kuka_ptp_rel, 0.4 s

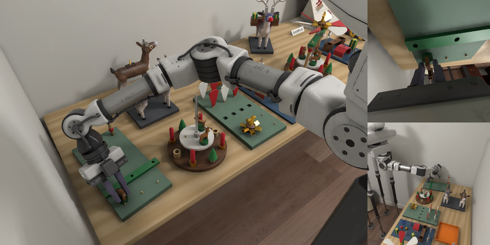R joints -15 87 -107 78 -62 87 61, 493 420 49, -44 -23 -87, 46 -89 0, 22. Torso joints 672. Base. Camera 43 370 679, 71 -22 -67, -33 -94 -4

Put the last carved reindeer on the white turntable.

GRIP(0.0)
